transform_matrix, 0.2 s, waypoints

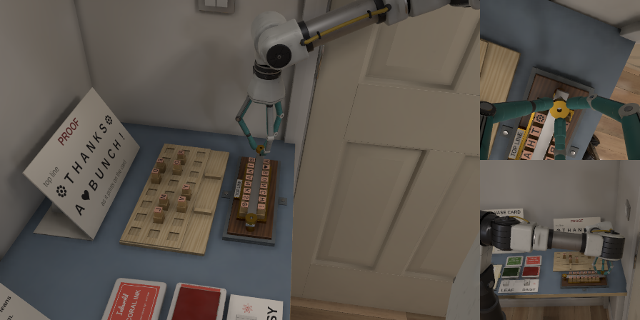R 464 -463 73, -1 0 -100, -97 -22 2, 19, tips 0 -16 198, 13 8 199, -14 8 199. Base. Camera 138 265 691, 36 -68 -64, -86 -50 5
matrix: 0.222 -0.975 -0.015 0.464 -0.975 -0.222 -0.004 -0.463 0.001 0.015 -1.000 0.073; gripper: 0.019; thumb: 0.000 -0.016 0.198; index: 0.013 0.008 0.199; middle: -0.014 0.008 0.199
base: 0.000 0.000 0.000

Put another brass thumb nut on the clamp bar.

matrix: 0.221 -0.975 -0.009 0.467 -0.975 -0.221 -0.005 -0.469 0.003 0.010 -1.000 0.059; gripper: 0.005; thumb: 0.000 -0.004 0.194; index: -0.001 -0.004 0.193; middle: 0.001 -0.002 0.193
